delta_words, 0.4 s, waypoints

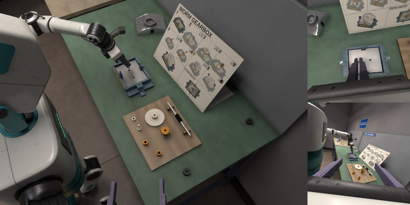R -59 702 172, 0 12 99, 99 -14 2, 128. L -145 864 782, 34 92 20, 52 0 -85, 7. Base. Camera 936, -2 84 54, 100 2 0

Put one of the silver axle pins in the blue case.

R right 0 L down 6 near 1 tipaway 0 close 7
